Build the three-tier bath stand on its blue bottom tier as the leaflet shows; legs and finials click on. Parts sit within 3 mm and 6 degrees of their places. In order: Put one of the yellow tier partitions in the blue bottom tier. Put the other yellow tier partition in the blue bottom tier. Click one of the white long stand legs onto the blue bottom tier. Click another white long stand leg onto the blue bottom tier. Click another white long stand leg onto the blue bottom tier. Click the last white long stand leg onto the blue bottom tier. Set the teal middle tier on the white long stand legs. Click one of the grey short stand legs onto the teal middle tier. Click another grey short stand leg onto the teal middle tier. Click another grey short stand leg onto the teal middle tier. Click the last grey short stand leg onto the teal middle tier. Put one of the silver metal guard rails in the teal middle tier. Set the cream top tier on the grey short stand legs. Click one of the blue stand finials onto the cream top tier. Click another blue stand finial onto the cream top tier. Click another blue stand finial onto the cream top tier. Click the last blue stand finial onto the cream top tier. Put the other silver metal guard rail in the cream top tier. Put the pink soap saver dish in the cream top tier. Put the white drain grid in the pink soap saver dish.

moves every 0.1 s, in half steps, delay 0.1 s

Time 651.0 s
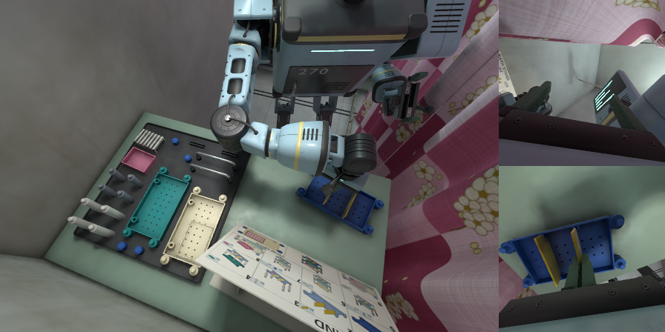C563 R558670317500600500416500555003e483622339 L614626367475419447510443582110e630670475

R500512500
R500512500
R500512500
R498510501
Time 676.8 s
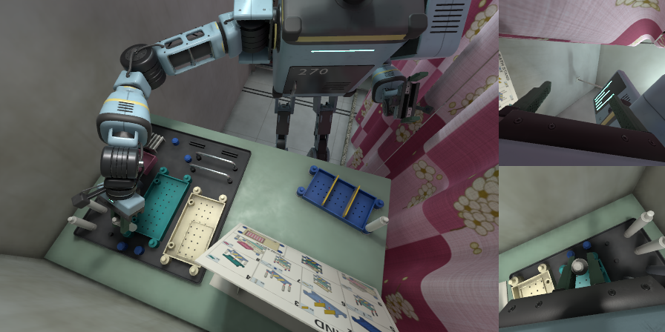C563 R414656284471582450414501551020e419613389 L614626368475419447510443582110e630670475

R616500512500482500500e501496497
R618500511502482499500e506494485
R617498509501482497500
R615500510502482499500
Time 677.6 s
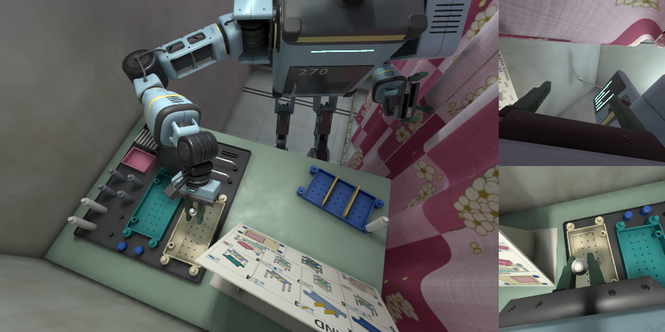C563 R464655289485582444403500526020e424614380 L614626367475419447510443582110e630670475

R613498510502482499500e530500452
R616498512502482499500e538496445
R616498512500482500500
R616498512500482500500
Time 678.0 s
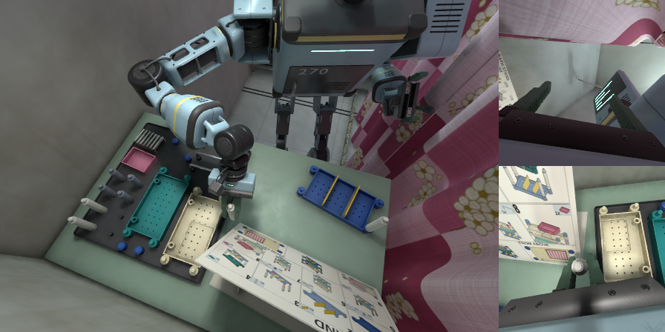C563 R488655292493582443401500513020e431614368 L614626367475419447510443582110e630670475

R615498510500482500500
R616498512500482500500
R614498512500482500500
R614498512500482500500
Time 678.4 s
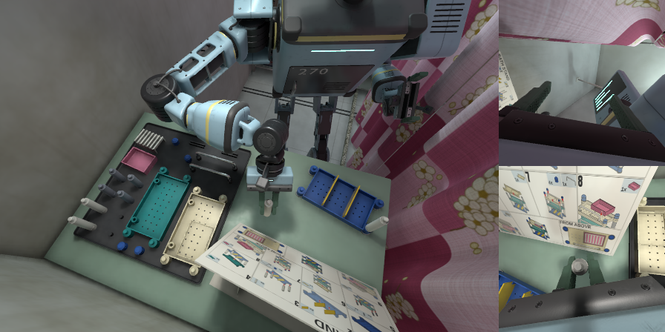C563 R513654295500582443400500499020e444616356 L614626367475419447510443582110e630670475

R614498512499482498500
R614498512500482500500
R616496512500482500500
R616496512500482500500
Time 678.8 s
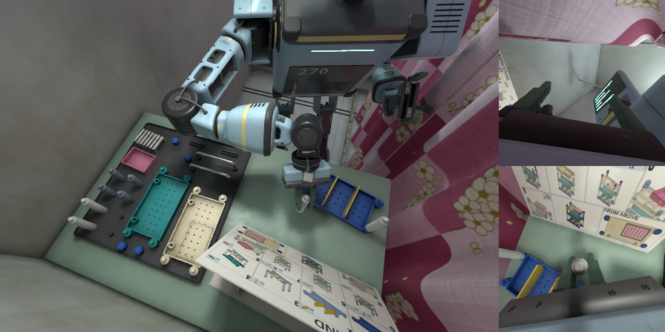C563 R538654298508582444401500486020e461616345 L614626367475419447510443582110e630670475

R614498512499482498500
R614500512499482498500
R614500512498482501500
R614500512498482501500
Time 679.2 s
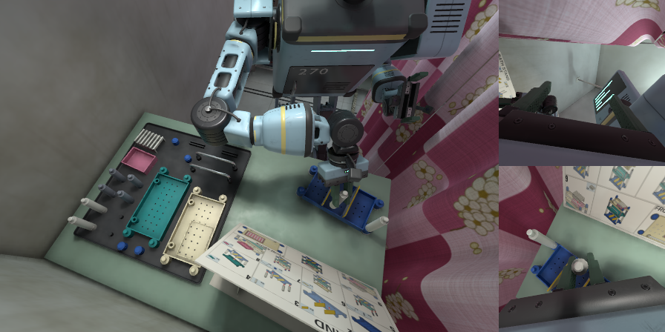C563 R563654300516582445404500473020e480616339 L614626367475419447510443582110e630670475

R615502514500482500500
R610504513499482498500
R594506510499484498500
R573510509500488500500
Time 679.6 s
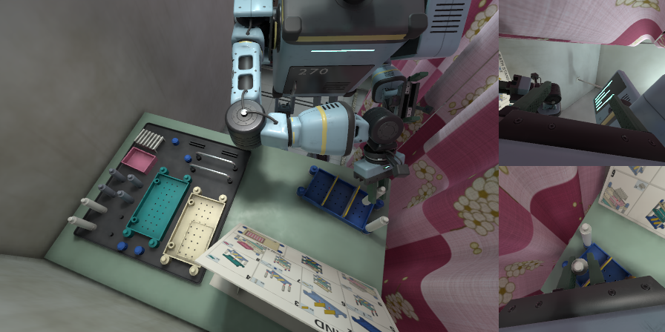C563 R587654304523582447408500461020e499616337 L614626367475419447510443582110e630670475

R549512507500492500500
R530510502
R515506501499498498500
hold
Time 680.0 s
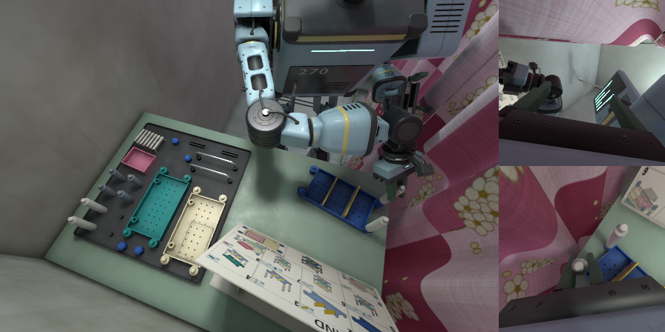C563 R597656305525582449410500456020e506616338 L614626367475419447510443582110e630670475

R500502500
hold
hold
hold
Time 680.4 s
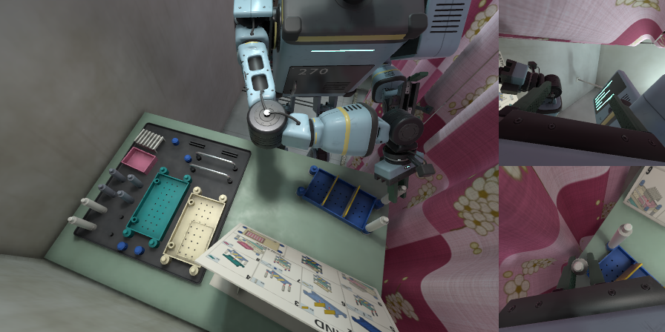C563 R597657305526582449410501456020e506617338 L614626367475419447510443582110e630670475

hold
R498508501
R496518501
R496522501
R498520501
R500524500
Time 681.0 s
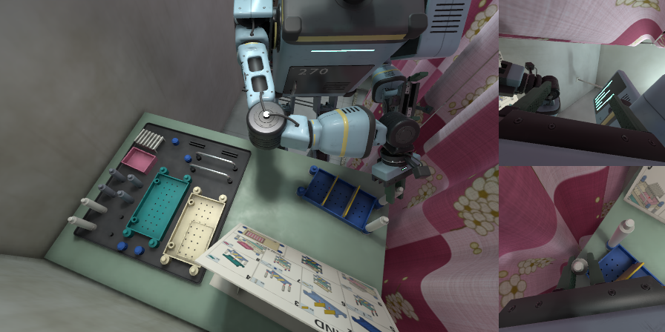C563 R597660305526582448410500456020e505619338 L614626367475419447510443582110e630670475

R500528500
R500528500
R500534500
R500536500501500502500
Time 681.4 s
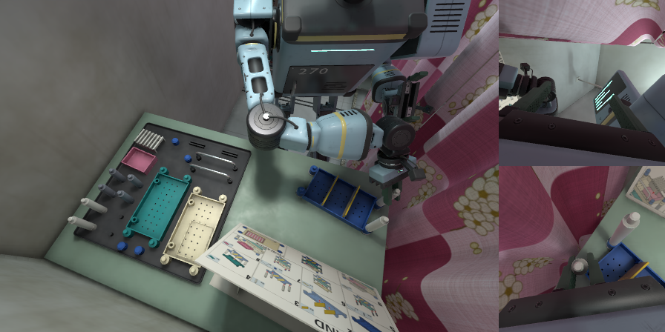C563 R597663305526581448410501456020e505620338 L613626368475419447510444582110e630669475

R498534501
R498522501
R500508500
R500506500
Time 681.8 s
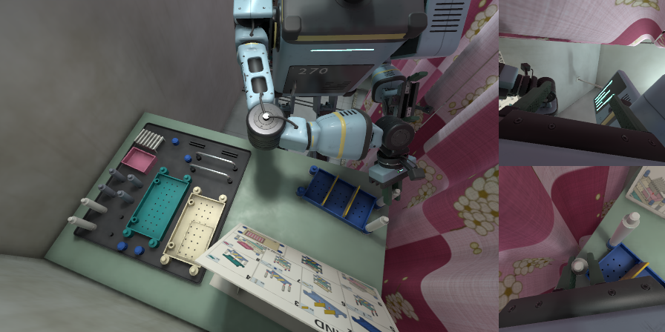C563 R597663305526581448410501456021e505620338 L614626368475419447510443582110e630670475

hold
hold
hold
R500502500503500501519
R500498500
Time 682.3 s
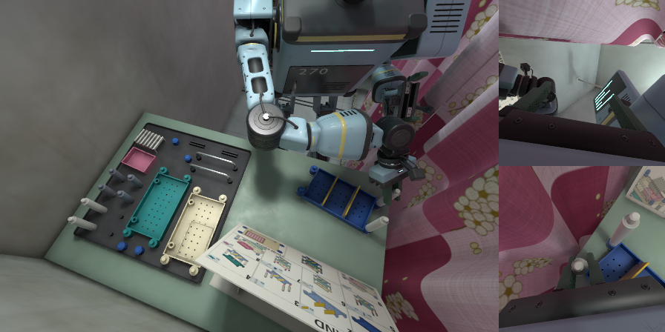C563 R597663305526581448410501456021e505620338 L614626368475419447510443582110e630670475

R500490500
R501478502
R500458500
R496444501
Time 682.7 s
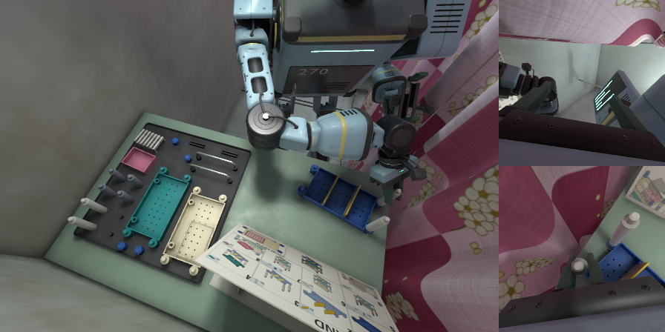C563 R597660305527582449410502456021e505617338 L614626367475419447510443582110e630670475

R477430499501504502500
R453430499501508504500
R421456497503512501500
R398488499503514501500e418502500
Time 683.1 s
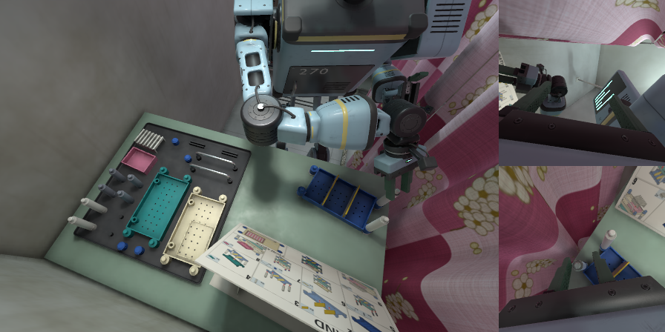C563 R590646305524582448409500459040e497610337 L614626367475419447510443582110e630670475

R387502496503516501500
R386504499503518501500
R386506499504518501500
R386506499504516501500
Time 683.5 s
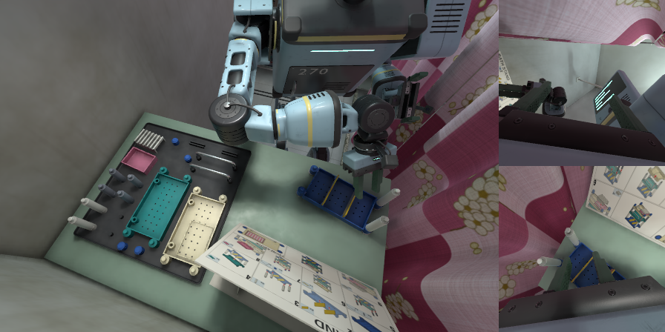C563 R566645304517583447404501471040e477611339 L614626367475419447510443582110e630670475

R386506499503516501500
R386506499503518501500
R387504498504518501500
R387504498504516501500
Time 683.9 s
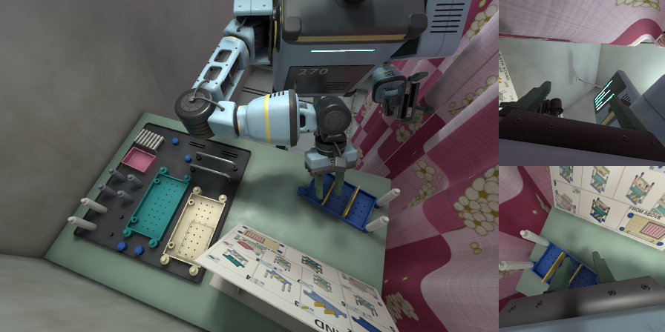C563 R541646304510584447401501483040e457612347 L614626367475419447510443582110e630670475

R386504500503516501500
R386504500503518501500
R387504498503518501500
R387504498504516501500
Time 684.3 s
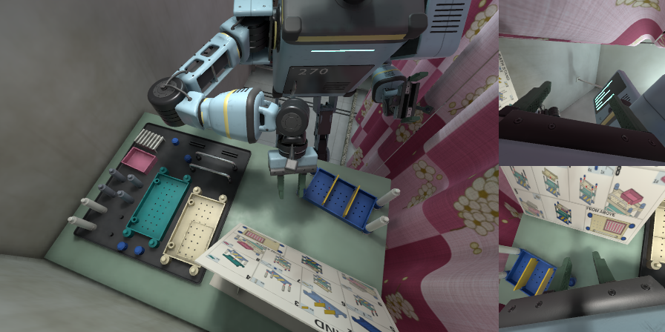C563 R516647303503585448400501495040e440612359 L614626368475419447510443582110e630670475

R387504498504516501500
R386504499503516501500
R386504500503518501500
R386504500503518501500
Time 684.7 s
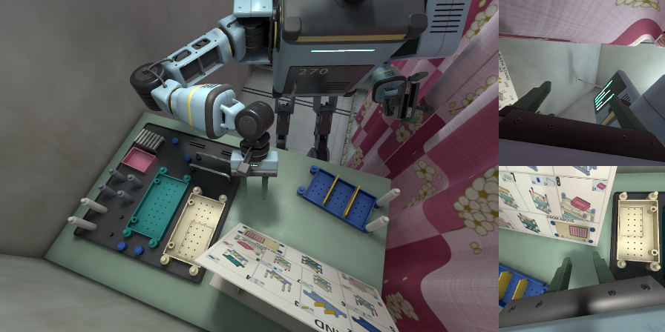C563 R491648303496586450400500507040e427612374 L614626367475419447510443582110e630670475

R387502498502516499500
R387502498502516499500
R386504500502518499500
R386504500503518501500
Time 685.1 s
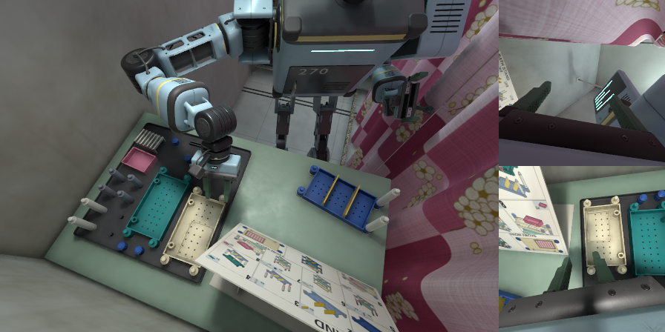C563 R467649302491587452402500520040e420612387 L614626367475419447510443582110e630670475

R388502500503516501500
R388504500502516499500
R386504500502516499500
R386504500502518499500
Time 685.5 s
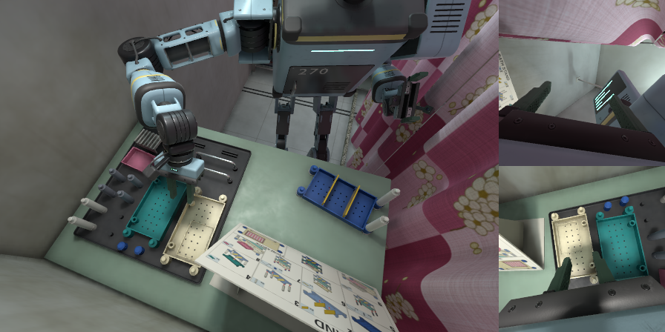C563 R442650302485588455405500532040e416611397 L614626367475419447510443582110e630670475

R388502500502518499500
R388502500503516501500
R388504500503516501500
R388504500502518499500e499492503
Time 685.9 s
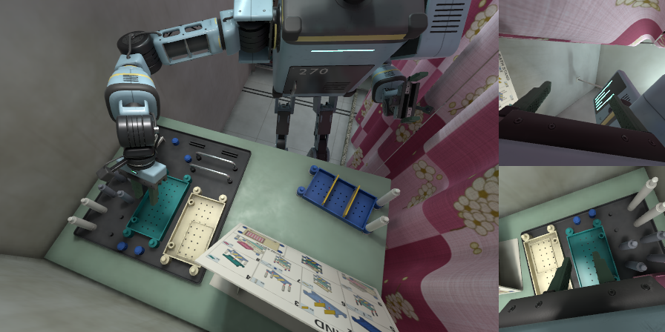C563 R418650302480589459410500543040e415611400 L614626367475419447510443582110e630670475

R386502500502518499500
R386500500502516499500
R388504500502516499500
R392504500503516501500
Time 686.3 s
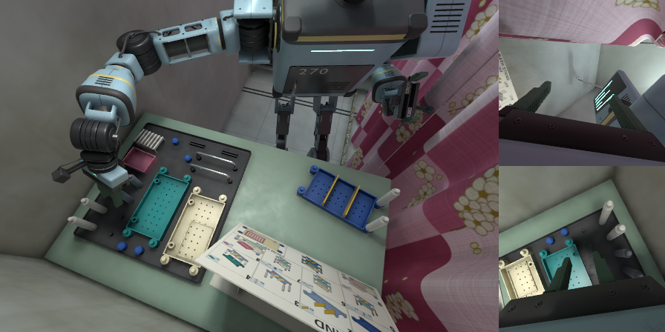C563 R393651301477590463416501554040e416610397 L614626368475419447510443582110e630670475

R410506501503514501500
R430508498501512502500
R455512498
R475516500500504500500
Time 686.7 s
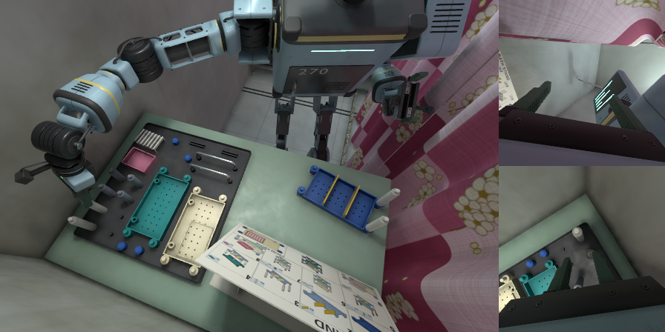C563 R375653301474591467422500562040e418611391 L614626367475419447510443582110e630670475

R489512499
hold
hold
hold
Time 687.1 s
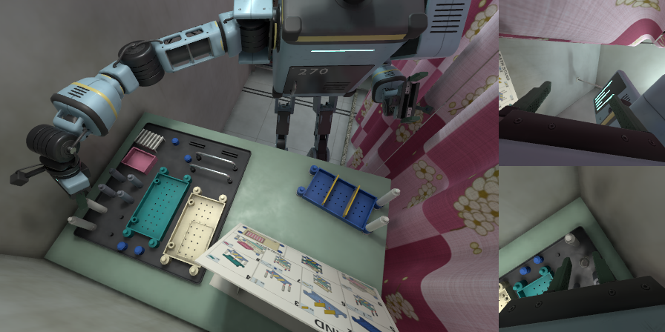C563 R373655301474591467422500563040e419611390 L614626367475419447510443582110e630670475

hold
hold
hold
R498518501
R497536499
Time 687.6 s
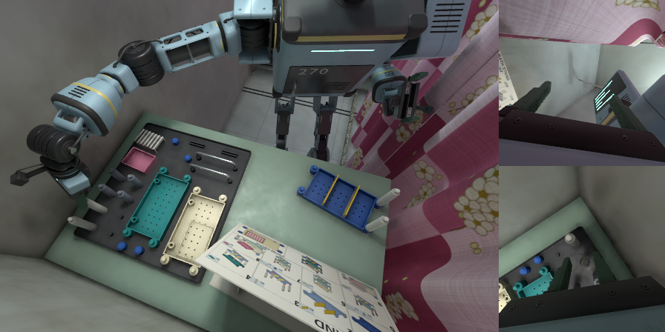C563 R373656301474591467422500563040e419612390 L614626367475419447510443582110e630670475

R497554499501500502500
R498560501
R500552500
R500536500
